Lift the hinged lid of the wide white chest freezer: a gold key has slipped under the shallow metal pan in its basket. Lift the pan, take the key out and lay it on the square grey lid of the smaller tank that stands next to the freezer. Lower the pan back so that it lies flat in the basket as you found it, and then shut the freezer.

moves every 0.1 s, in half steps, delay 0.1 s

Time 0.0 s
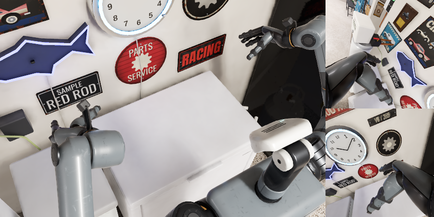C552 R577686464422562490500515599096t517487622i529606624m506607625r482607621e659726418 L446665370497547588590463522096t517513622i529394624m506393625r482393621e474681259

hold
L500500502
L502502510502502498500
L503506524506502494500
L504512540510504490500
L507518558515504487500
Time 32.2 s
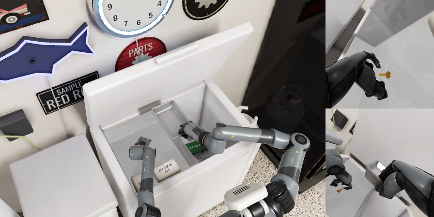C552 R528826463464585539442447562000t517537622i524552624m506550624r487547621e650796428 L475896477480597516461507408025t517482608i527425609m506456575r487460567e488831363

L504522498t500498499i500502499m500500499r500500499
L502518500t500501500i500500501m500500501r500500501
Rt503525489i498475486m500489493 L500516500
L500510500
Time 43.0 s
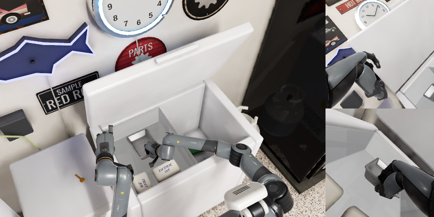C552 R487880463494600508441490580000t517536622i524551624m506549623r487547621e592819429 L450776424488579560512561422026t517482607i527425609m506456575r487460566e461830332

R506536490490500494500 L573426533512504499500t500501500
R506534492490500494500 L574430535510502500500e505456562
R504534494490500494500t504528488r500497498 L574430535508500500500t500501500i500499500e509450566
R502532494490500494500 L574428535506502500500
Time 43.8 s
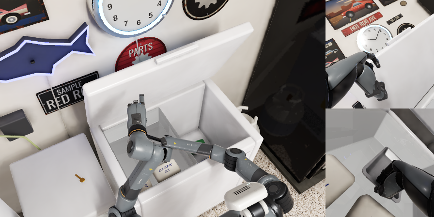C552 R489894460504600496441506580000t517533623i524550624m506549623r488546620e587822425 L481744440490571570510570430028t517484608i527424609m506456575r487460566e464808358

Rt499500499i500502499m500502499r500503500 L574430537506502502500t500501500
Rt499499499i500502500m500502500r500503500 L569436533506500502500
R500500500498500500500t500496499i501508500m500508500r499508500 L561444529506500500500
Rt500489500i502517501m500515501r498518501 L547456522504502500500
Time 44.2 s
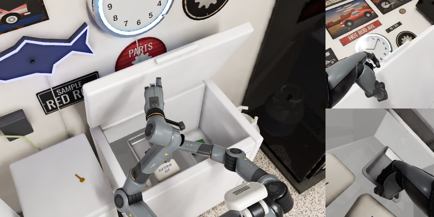C552 R489895460504600495441507580005t517531623i524553623m506551623r487549620e587822425 L497729448490568572509573432029t517484608i527423609m506456575r487460566e471793369

R500496498t500497500i501512501m500509501r499512501 L531470513
R500482498t500495501i501515501m500509502r499512501 L516484507
R498464500m500506501r499507500 L504494502502500500500
R498442502t500493500m500509500r499509500
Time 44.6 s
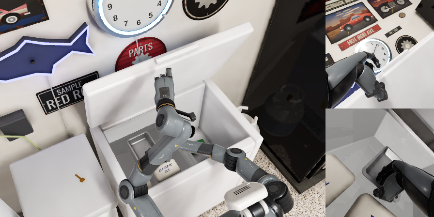C552 R489893460504600494441507580025t517525623i525568624m506563624r486564621e587822425 L505722452490567573509574433029t517485608i527423609m506456575r487460566e475786373

R500428500502500502500t500498500i500499500m500504500r500504500e517482517
R506416496506498504500t500496500i500501500m500506500r500505500e529482519
R508410492510494506500
R510416492514492511500i500503500m500504500r500504500
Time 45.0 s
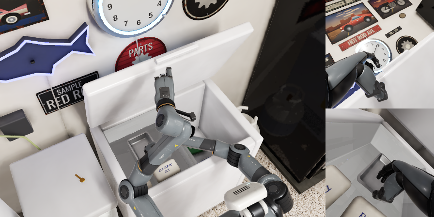C552 R489878460502600496440504580036t517520623i526572624m506571624r485572621e591818429 L504722452490567574508574434029t517485608i527423609m506456575r487460566e475786373

R510428490514494511500i500502500
R510446492512496509500
R506462494508496506500m500501500 L498500500
R502482498
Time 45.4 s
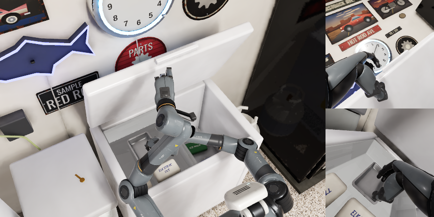C552 R491863458495600506437492577041t516518624i526575624m506575624r485576621e599813433 L505722452490567574508574434029t517485608i527423609m506456575r487460566e475786373

R500494498
R500500500500500500500
hold
hold
Lt500502503i500497505m500500504r500500501
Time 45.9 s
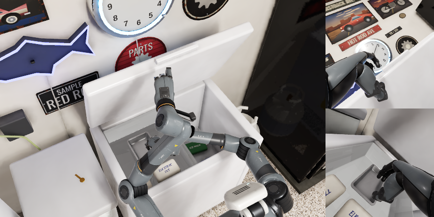C552 R492860458493599508436490576042t516518624i526575624m506576624r485576621e601812434 L504722452490567574508574434029t517485608i527423609m506456575r487460566e475786373

Lt500508511i501488513m500498520r500501513
Lt500519515i502478514m500471543r500488540
Lt500525510i502477508m500445543r497458552
Lm500447527r495433538
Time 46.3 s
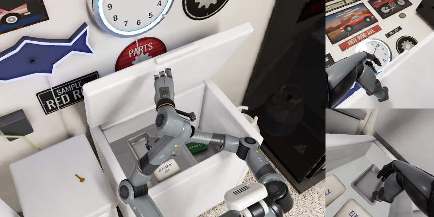C552 R492860458493599508436490576042t516518624i526575624m506576624r485576621e601812434 L504722452490567574508574434058t517498622i528404623m506443610r487457595e475786373

Lm500463507r496451515
Li500499500m500483500r498475500
Lt500501500i500499500r499490498
Lt500501500
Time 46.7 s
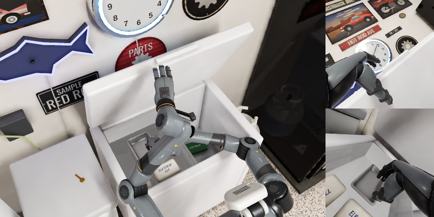C552 R492860458493599508436490576042t516518624i526575624m506576624r485576621e601812434 L504722452490567574508574434096t517512622i529394623m506394625r483399622e475786373

hold
R502496500 Lt500498501i500503501m500503500r500502500
R514484499504496504500 L502496504t500492502i499508502m500509500r501508500
R528466499506492508500e548500506 L504492510t500489501i499511501m500512499r501511500
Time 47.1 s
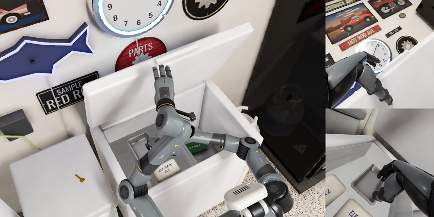C552 R492860458493599508436489576042t516518624i526575624m506576624r485576621e601812434 L504722452490567574508574434096t517512622i529395624m506395625r482395621e475786373

R546448498507486514500 L505490516498500500500t500487501i499512500m500511500r501511500
R558436497509482518500 L507490520496498500500i499510500m500512500r501511500
R568430495509480520500 L507486522i499511500m500512500r501511500
R578432494511480521500 L507484524498498500500t500496499i499511500m500512500r501511500
